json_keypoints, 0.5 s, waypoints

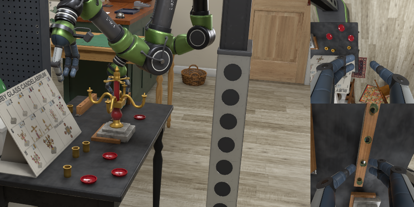R 409 -271 836, -9 -3 -100, -96 -25 9, 29, tips 0 -24 145, 12 23 146, -12 22 147. L 342 523 1141, 1 -3 -100, 9 100 -3, 34, tips 0 26 146, 12 -25 146, -12 -25 147. Base. Camera -165 1730 1491, 19 -93 -32, -98 -21 3
{"right": {"points": [419.8, -268.0, 955.5, 433.0, -264.8, 833.7, 385.7, -277.3, 838.2], "thumb": [0.0, -23.8, 145.1], "index": [11.5, 22.7, 146.5], "middle": [-11.5, 22.1, 146.9]}, "left": {"points": [340.9, 526.8, 1260.8, 344.9, 550.3, 1140.2, 340.0, 496.5, 1141.6], "thumb": [0.0, 25.9, 145.6], "index": [11.5, -25.2, 146.5], "middle": [-11.5, -25.1, 146.7]}, "base": [0.0, 0.0, 0.000]}

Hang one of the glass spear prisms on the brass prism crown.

{"right": {"points": [420.3, -269.4, 936.3, 427.1, -267.9, 815.1, 392.6, -276.9, 818.4], "thumb": [0.0, -17.8, 144.1], "index": [11.5, 18.3, 145.5], "middle": [-11.5, 16.8, 145.8]}, "left": {"points": [340.6, 526.6, 1260.9, 344.7, 550.2, 1140.2, 339.8, 496.3, 1141.7], "thumb": [0.0, 26.1, 145.6], "index": [11.5, -25.7, 146.6], "middle": [-11.5, -26.0, 146.6]}, "base": [-0.2, 0.0, 0.000]}
